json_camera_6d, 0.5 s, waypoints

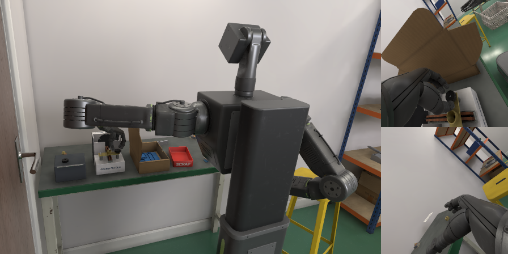R 288 135 1349, -64 -36 68, 77 -20 61, 81, tips 13 -10 103, 18 89 104, 3 90 105, -11 90 102, -24 88 86. L -332 91 1261, -9 94 33, -68 19 -71, 26, tips 12 -20 105, 20 -59 106, 4 -58 105, -8 -36 47, -18 -35 43. Base. Camera 653, 8 -94 -34
{"right": {"position": [0.288, 0.135, 1.349], "rotation": [0.083, -0.911, -0.404, 0.766, -0.201, 0.610], "gripper": 0.081, "thumb": [0.013, -0.010, 0.103], "index": [0.018, 0.089, 0.104], "middle": [0.003, 0.090, 0.105], "ring": [-0.011, 0.090, 0.102], "little": [-0.024, 0.088, 0.086]}, "left": {"position": [-0.332, 0.091, 1.261], "rotation": [0.729, 0.288, -0.621, -0.678, 0.186, -0.711], "gripper": 0.026, "thumb": [0.012, -0.020, 0.105], "index": [0.020, -0.059, 0.106], "middle": [0.004, -0.058, 0.105], "ring": [-0.008, -0.036, 0.047], "little": [-0.018, -0.035, 0.043]}, "base": [0.000, 0.000, 0.000]}

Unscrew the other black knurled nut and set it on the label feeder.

{"right": {"position": [0.288, 0.135, 1.350], "rotation": [0.083, -0.910, -0.406, 0.766, -0.203, 0.610], "gripper": 0.081, "thumb": [0.013, -0.010, 0.103], "index": [0.018, 0.089, 0.104], "middle": [0.003, 0.090, 0.105], "ring": [-0.011, 0.090, 0.102], "little": [-0.024, 0.088, 0.086]}, "left": {"position": [-0.330, 0.096, 1.265], "rotation": [-0.028, 0.339, -0.940, -0.997, -0.081, 0.000], "gripper": 0.028, "thumb": [0.012, -0.019, 0.105], "index": [0.020, -0.059, 0.106], "middle": [0.005, -0.059, 0.105], "ring": [-0.008, -0.034, 0.053], "little": [-0.017, -0.033, 0.049]}, "base": [0.000, 0.000, 0.000]}
